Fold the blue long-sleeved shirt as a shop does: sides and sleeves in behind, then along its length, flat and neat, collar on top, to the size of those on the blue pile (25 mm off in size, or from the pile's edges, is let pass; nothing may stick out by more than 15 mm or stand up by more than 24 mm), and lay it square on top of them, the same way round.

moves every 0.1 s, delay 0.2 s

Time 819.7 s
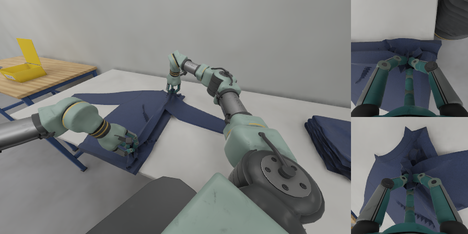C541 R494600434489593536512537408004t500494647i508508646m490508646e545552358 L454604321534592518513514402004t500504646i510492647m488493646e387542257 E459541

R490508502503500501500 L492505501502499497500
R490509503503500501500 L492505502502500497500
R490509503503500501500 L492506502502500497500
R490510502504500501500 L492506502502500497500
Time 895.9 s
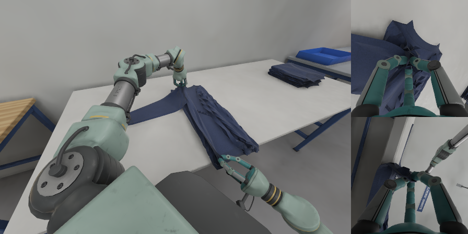C543 R544610302428500569510401511000t500496648i512505647m496506649e610614195 L506599437514589543514455588006t500508646i510493646m491492646e456545354 E541543

R505504498488501512500 L509509503503500499500
R505504499487502513500 L510511503504500498500
R505505499487502513500 L510512503504500498500
R504505499486502513500 L509512503504500498500
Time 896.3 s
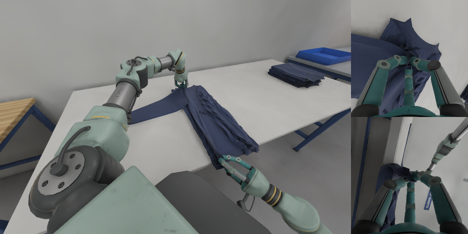C543 R545611302428500570519404520000t500496648i512505647m496506649e610614194 L509602438515588545513453587006t500508646i510493646m491492646e458547354 E541543

R504504499486501514500 L508512503504500499500
R504504498487502514500 L507513503503499499500
R504504499487502514500 L506513503503499499500
R504505498487502514500 L505513502
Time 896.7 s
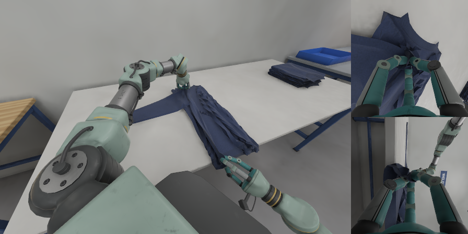C543 R546613302430500571534412534000t500496648i513505647m497506649e611613194 L512607439516586548512450586006t500508646i510493646m491492646e459550355 E541543

R503505499487501514500 L505512502503500499500
R503504499488501513500 L504512501
R502503498490501511500 L503510501
R502502498493501508500 L502507501
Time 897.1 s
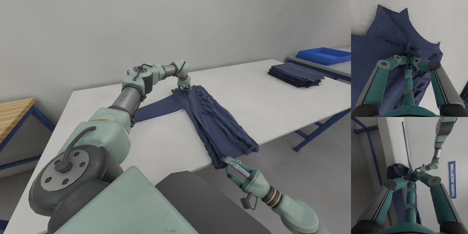C543 R548615303432500573548425545000t500497648i513505647m497506649e611613193 L514611440517585550511448584006t500508646i510493646m491492646e461553355 E541543

hold
L499501500
L498500499501500500500
R499499498500500500500 L498499499
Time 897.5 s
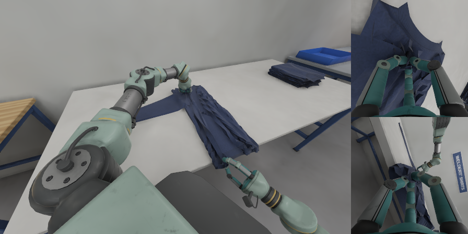C543 R548616303433500574556435551000t500497648i513505647m497506649e611613193 L516614441518584551511447584006t500508646i510493646m491492646e463555355 E541543

hold
hold
hold
hold
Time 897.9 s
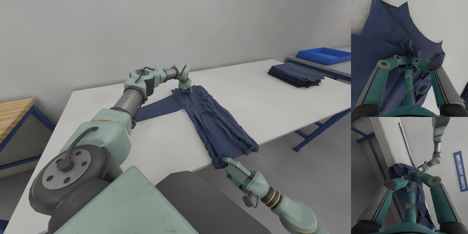C543 R548616303433500574557436552000t500497648i513505647m497506649e611613193 L516615441518584552512446583006t500508646i510493646m491492646e462555355 E541543

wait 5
L497497500
R500498497501499498500 L497496499
R499497497503499497500 L495493499500499500500
R498495497504499496500 L494491498499499501500
R497494497506499495500 L492488497
R497493497506499493500 L491486496499500501500
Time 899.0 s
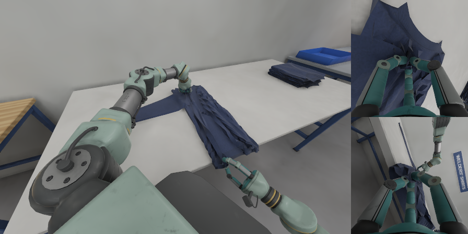C543 R548616303432500574556435551000t500497648i513505647m497506649e611612193 L516614441518584552511446584006t500508646i510493646m491492646e462555355 E541543

R496492496507499492500 L489484496498500501500
R496491496508499491500 L488482495498500501500
R495492495509498491500e498502500 L487482495497499501500
R495493495509498491500e498503500 L487483494498499501500
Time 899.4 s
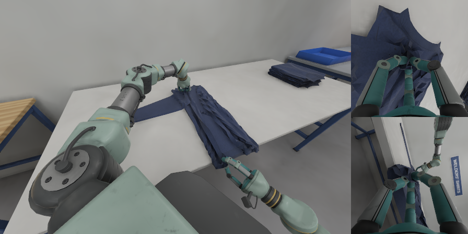C543 R547615303432500573551429548000t500497648i513505647m497506649e612612193 L513610440517585550512448584006t500508646i510493646m491492646e460552355 E541543

R494493495509498491500e498503501 L486484494497499502500
R494493496509499491500 L486485494
R493493496508499491500 L485485494497500502500
R493495495508498492500 L484487494
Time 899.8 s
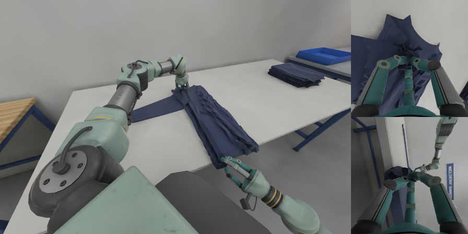C543 R546613302431500572543420541000t500496648i513505647m497506649e612612194 L510606438516586548512450586006t500508646i510493646m491492646e456549355 E541543

R493495495508498492500 L483487493497500501500
R492496494508498492500 L481487492497500501500
R490496494508499492500 L479487491497499501500
R489496494508499492500 L478487490497499502500
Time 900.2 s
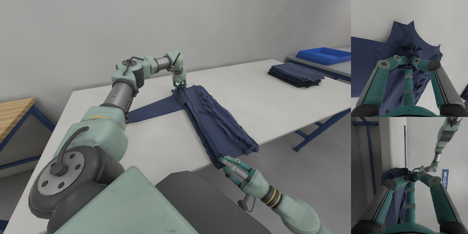C543 R544611301430500571535413535000t500496648i513505647m497506649e612612194 L505602437515588545513453587006t500508646i510493646m491492646e453546354 E541543

R488496493508499492500 L477489490
R488496494509499492500 L477489490497500502500
R489496494509498492500 L477490491
R489497494508498492500 L479490491497500501500
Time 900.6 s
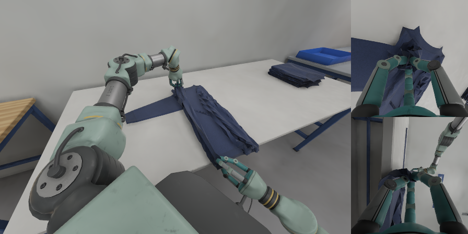C543 R541610300429500571527408528000t500496648i513505647m497506649e612611195 L499598434513590542513456589006t500508646i510493646m491492646e447544353 E541543

R491497494508498492500 L481492492497500501500
R492497495508499492500 L485493493497500502500
R495498496507499493500 L489495495
R496498497506499495500 L494497497498499502500
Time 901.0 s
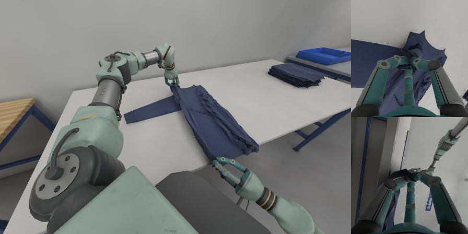C543 R537610299428500569519404520000t500496648i513505647m497506649e612611195 L492596431512591539514459590006t500508646i510493646m491492646e441542352 E541543

R498500497504499496500 L496501498
R499502497 L498504498
R500502498 L499507498
R499502498 L499507498500500500500
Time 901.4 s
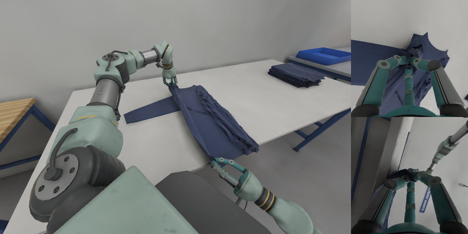C543 R536610298428500569513402514000t500496648i513505647m497506649e612612196 L490595431510592537514462591006t500508646i510493646m491492646e441541352 E541543

R499501498 L499505499
R499501498 L499503499
hold
hold
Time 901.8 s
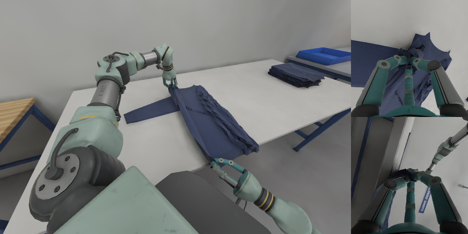C543 R536611298427500569512402513000t500496648i513505647m497506649e612613195 L489598430510592537514462592006t500508646i510493646m491492646e440543352 E541543

hold
hold
hold
hold
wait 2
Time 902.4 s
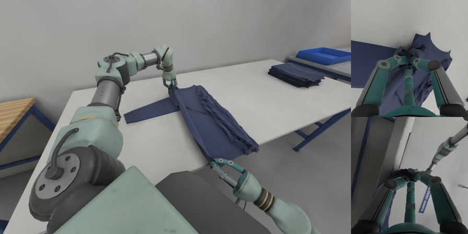C543 R536611298427500569512402513000t500496648i513505647m497506649e611613195 L489599431510592537514462592006t500508646i510493646m491492646e440543352 E541543

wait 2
R501499498500500501500 L501499499
R502499498499500502500 L503499500
R503499499497500504500 L506501501501500499500
R505499499495501505500 L509502502502500499500
R506499500493501507500 L511503503503500499500
R508499501492501508500 L513504504503500499500
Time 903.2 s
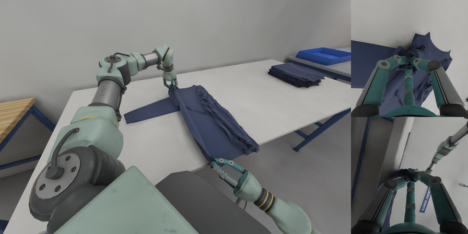C543 R536611298428500569514402514000t500496648i513505647m497506649e611613195 L490599431510592537514462591006t500508646i510493646m491492646e441543353 E541543

R508500501492501509500 L515504504503501499500
R508500501492501509500 L515506504503501499500
R508500500491501509500 L515506504503501499500
R508500501491501509500 L514507504503500498500
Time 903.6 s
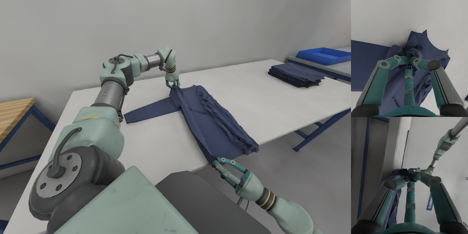C543 R539611299428500570522405523000t500496648i513505647m497506649e611613195 L494601433512591539514459590006t500508646i510493646m491492646e444544353 E541543

R507501501491501509500 L513507504503500498500
R507501501491501509500 L513508504503500498500
R507502500491501509500 L513508504503500499500
R507502500491502510500 L513510504503500499500
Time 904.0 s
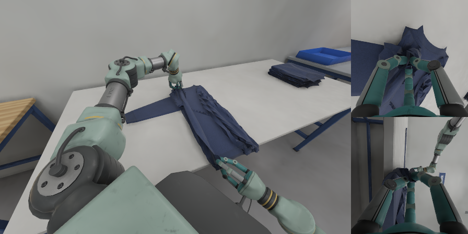C543 R541612300429500571533411532000t500496648i513505647m497506649e611613194 L499603434513590542514457589006t500508646i510493646m491492646e448547354 E541543

R507503500491502510500 L512511504503500499500
R507504500491502510500e496504497 L511511504503500499500
R507504500491501510500e496504498 L511512504503500499500
R506505500491501510500e496504498 L511513504503500499500
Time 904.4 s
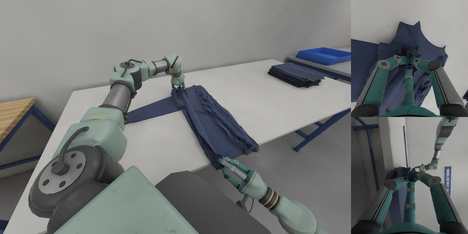C543 R544613301431499572543419540000t500496648i513505647m497506649e612612194 L504607436515588544514454588006t500508646i510493646m491492646e451549354 E541543

R505505500491501509500e498503499 L510513503503500499500
R505505500492501508500e498502499 L508512502503499499500
R504503499494501506500e499502499 L506508502
R502502499496500505500e499502500 L504506501502500499500
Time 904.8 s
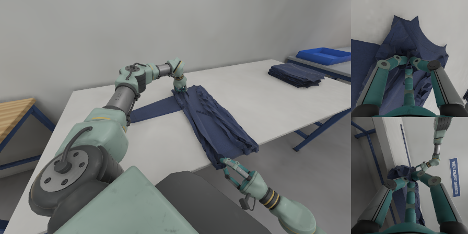C543 R546615302432500573552429548000t500497648i513505647m497506649e611613193 L508612438516587547513451586006t500508646i510493646m491492646e455552355 E541543

hold
R500500498
hold
hold
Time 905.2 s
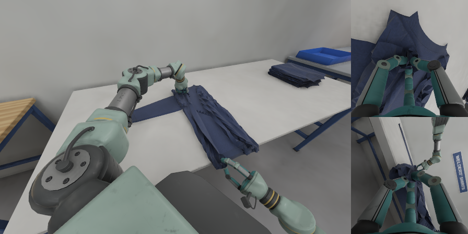C543 R547616302433500574557436551000t500497648i513505647m497506649e611614193 L510614438517586548513449585006t500508646i510493646m491492646e456554355 E541543

L500498498
hold
hold
hold
hold
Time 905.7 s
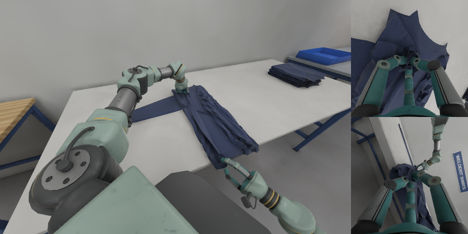C543 R547616302432500574557436552000t500497648i513505647m497506649e611614193 L510614438517586548513449585006t500508646i510493646m491492646e456554355 E541543

L499498499500500500500t500489494i486509491m513510491
Lt500500498i495504496m503504496
Lt500517500i511495500m488496500
Lt500521501i519490501m480491501
Lt500524500i521488501m479491501
Rt500520488i477489486m523482481 Lt500514501i513492501m483492501
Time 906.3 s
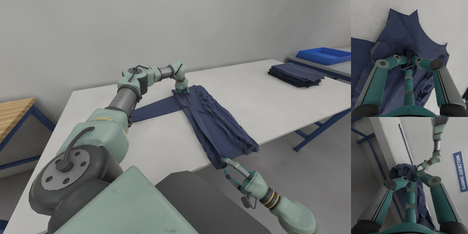C543 R547616302432500574557436552000t500497648i513505647m497506649e611614193 L510614438517586548513449585018t500517646i514492645m485490645e456554355 E541543

Rt500515492i483493491m518486487 L499499498t500506500i507496500m489494500
Rt500511494i487495494m513488491 Lm497498500
Lm502501500
L499499500m504502500
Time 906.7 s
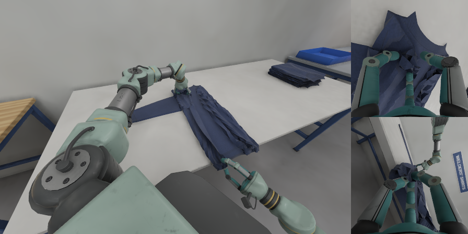C543 R547616302432500574557436552000t500496648i513505647m497506649e611614192 L510614438517586548513449585056t500535647i529483646m466481646e456554355 E541543

hold
L499498501i503499501m502501500
L500498501m502501500
L500498502501499500500
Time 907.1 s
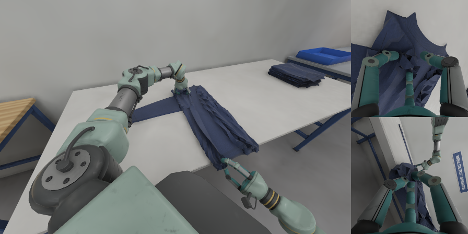C543 R547616302432500574557436552001t500496648i513505647m496506649e611614193 L510614439517586548513449585054t500535647i530483646m469482646e456554355 E541543

L501498502i502499501
L501498503
L502498503m501501500
L502497503i501500501
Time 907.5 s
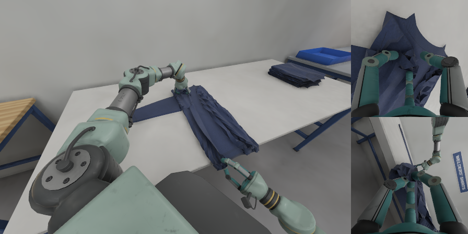C543 R547616302432500574557436552001t500496648i513505647m496506649e611614193 L510614440517586549512449585054t500535647i531482647m470482646e457554355 E541543

L502497502
L501497501i500501500
L501497501i499501500m501502501
L501496500
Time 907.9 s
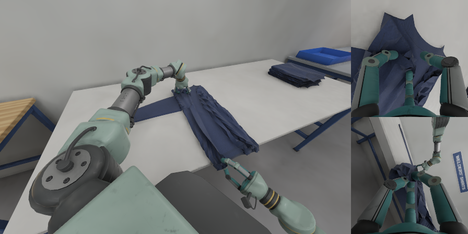C543 R547616302432500574557436552001t500496648i513505647m496506649e611614193 L511614441517586549512449585054t500535647i532482647m470482646e460555355 E541543

L501495499i499501500
L500495498i499501500
hold
Li499500499m499499499
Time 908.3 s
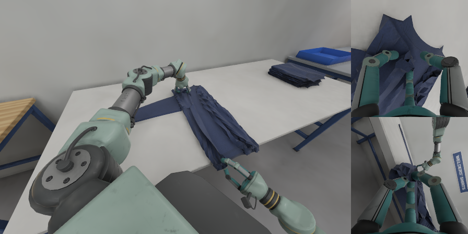C543 R547616302432500574557436552001t500496648i513505647m496506649e611614192 L511613442517586549512449585053t500535647i531483647m471484647e461555355 E541543

hold
hold
hold
hold
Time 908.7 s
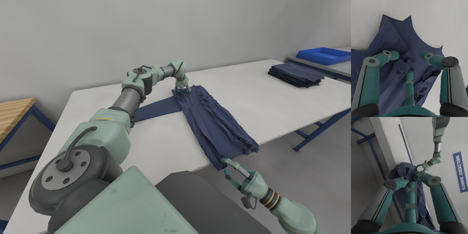C543 R547616302432500574556436552001t500496648i513505647m496506649e611614192 L511613442517586549512449585052t500535647i530483646m471483647e461554355 E541543

Rt500505496i491497495m507492493
Rt500490499i502504498m492501497
Rt500478499i511509499m483506497
Rt500477500i514510500m481508498
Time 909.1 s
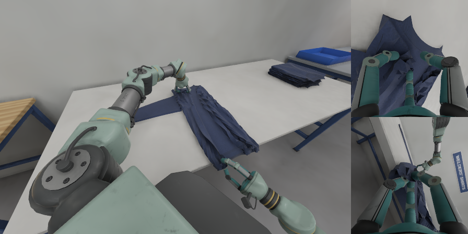C543 R547616302432500574557436552001t500495648i513505647m496506649e611614192 L511613442517586549512449585053t500535647i530483646m470483646e460554355 E541543

Rt500482499i512508501m482510500
Ri506504500m489506500
hold
Rt500499500m498501500
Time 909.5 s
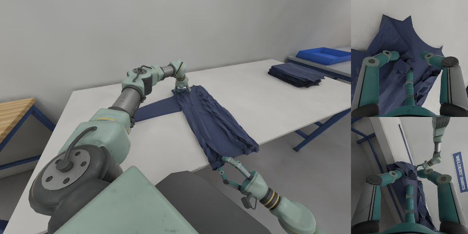C543 R547616302432500574556436552041t500471647i525515647m477514646e611614192 L511613442517586549512449585053t500535647i530483646m470483646e460554355 E541543

L500497497
L499495497
R501498498 L498493496
L497491495
R502497497 L496488493
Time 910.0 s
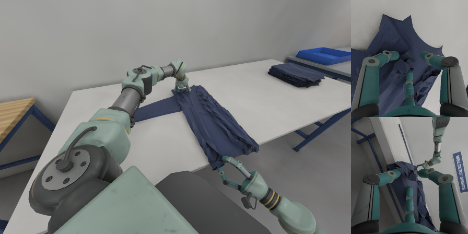C543 R547616302432500574557436552045t500469647i526515646m474515646e610614192 L511612442517586549512449585053t500535647i530483646m470483646e460554355 E541543

R503496496 L495486492
R505495494 L495484490
R507494492 L494482490
R508494490 L493479489
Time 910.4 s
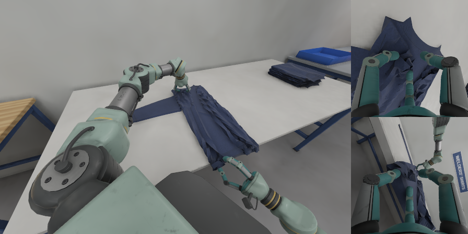C543 R547616302432500574557436552045t500469647i526515646m474515646e611613192 L510609440517585549512449585053t500535647i530483646m470483646e457552355 E541543

R509493488 L493478488
R510493487 L493477488
R511492485 L493477488
R511491485 L493478488
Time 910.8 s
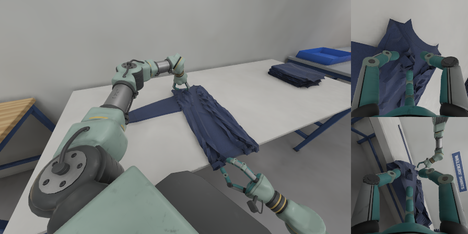C543 R550614299432500574557436552045t500469647i526515646m473515646e612612189 L508604437517585549512449585053t500535647i530483646m470483646e452548354 E541543

R512491485 L493479489
R510491486 L494481490
R509492487 L495484492
R506493490 L496488493
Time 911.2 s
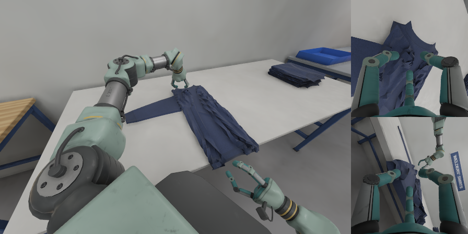C543 R554612295432500574557436552045t500469647i526515646m473515646e613609184 L506597434517585549512449585053t500535647i530483646m470483646e447545354 E541543

R505495492 L497491495
R503496495 L498494496
hold
hold
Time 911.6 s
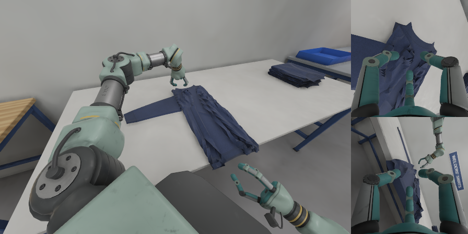C543 R556610291432500574556436552045t500469647i526515646m473515646e614607180 L504593432517585549512449585053t500535647i530483646m470483646e444543353 E541543

hold
L496498497499501501500
L492498494499502501500
L484497488498504502500
R499499499 L477497483497505503500
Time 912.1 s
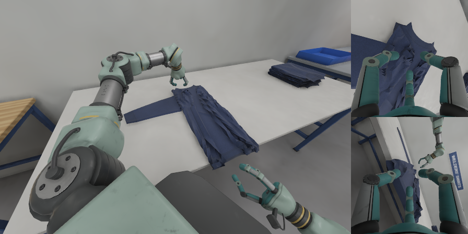C543 R557610291432500574557436552045t500469647i526515646m473515646e614607179 L504593432517586549512449585053t500535647i530483646m470483646e443542353 E541543

L468496478495507505500
L462496474494509506500
L457497471493510507500
L454497468493511507500
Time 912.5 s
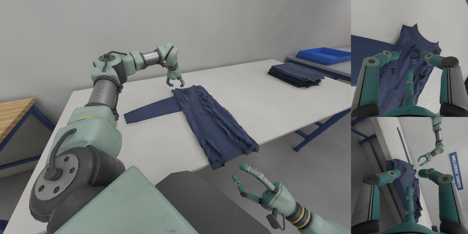C543 R557610291432500574556436552045t500469647i526515646m473515646e614607179 L497592427516588545518452586053t500535647i530483646m470483646e436541351 E541543

L453497467492512507500
L453497467492512508500
L454497467492512508500
L455498468492512508500
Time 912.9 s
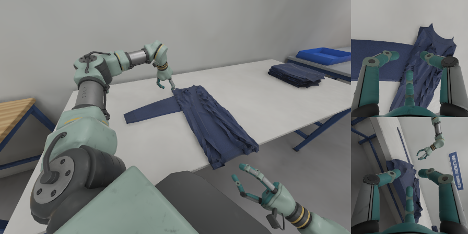C543 R557610291432500574556436552045t500469647i526515646m473515646e614607179 L483592417514592537532461586053t500535647i530483646m470483646e423541347 E541543

L457498468492512508500
L458498469492513508500
L459498470492513507500
L460499470492513506500
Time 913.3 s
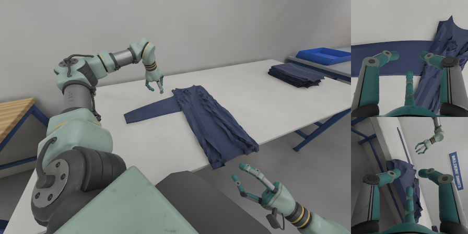C543 R557610291432500574556436552045t500469647i526515646m473515646e615607179 L468592407511596527547471584053t500535647i530483646m470483646e412542341 E541543

L459501469493513505500
L459504468493513505500
L459507468494513504500
L460509468494513504500
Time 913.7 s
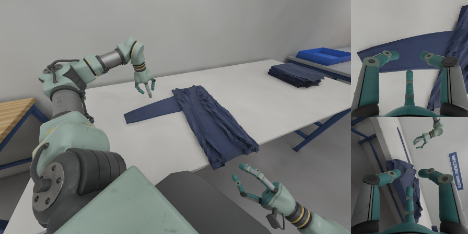C543 R557610291432500574556436552045t500469647i526515646m473515646e615607180 L454592397507598517560482578053t500535647i530483646m470483646e403545336 E541543

L462511469494513504500
L464513471494513504500
L468515474493513504500
L473516477493513504500
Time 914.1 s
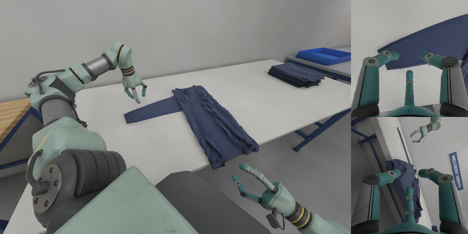C543 R557610291432500574556436552045t500469647i526515646m473515646e615607180 L441595387505599510572490569053t500535647i530483646m470483646e394552328 E541543

L479517481494512504500e492513489
L484518485496511503500
L488521489497508502500
L491523492499506501500
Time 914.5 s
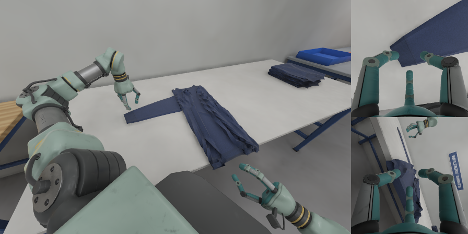C543 R557610291432500574556436552045t500469647i526515646m473515646e615607180 L431601379501600502582498558053t500535647i530483646m470483646e389557323 E541543

L494523494499504500500
L496521495500503500500
L498516496500502500500
L499511498
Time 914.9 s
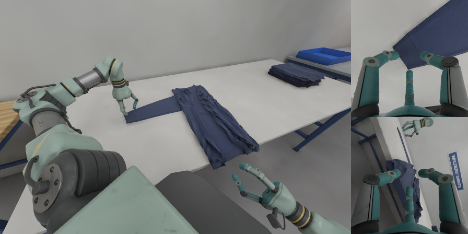C543 R559610293433500575557436551045t500469647i526515646m473515646e616607181 L431608380500600500587500549053t500535647i530483646m470483646e390560325 E541543

L500505498500501500500
hold
hold
hold
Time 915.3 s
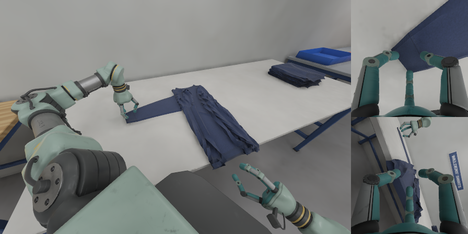C543 R559610293433500575557436551045t500469647i526515646m473515646e616607181 L431613380500600499588501548053t500535647i530483646m470483646e389561324 E541543

L500499499
L501500499
L501501500
L502501500
L502502500
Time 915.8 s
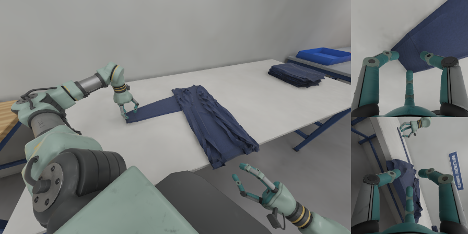C543 R559610293433500575557436551045t500469647i526515646m473515646e616607181 L431614380500600499588501547053t500535647i530483646m470483646e389561324 E541543

L502502499
L502502499
L501502499
L501502499
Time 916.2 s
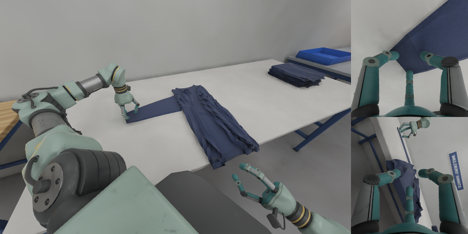C543 R559610293433500575557436551045t500469647i526515646m473515646e616607181 L432615380500600499588501548053t500535647i530483646m470483646e389561324 E541543

L500502498
L500502498
L500502498
L500502499
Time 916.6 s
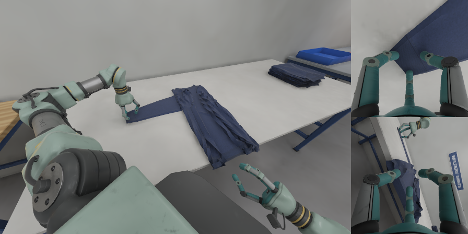C543 R559610293433500575557436551045t500469647i526515646m473515646e616607181 L432616380500600499588501547053t500535647i530483646m470483646e390561324 E541543

L500502499
hold
L500500499
L500500499
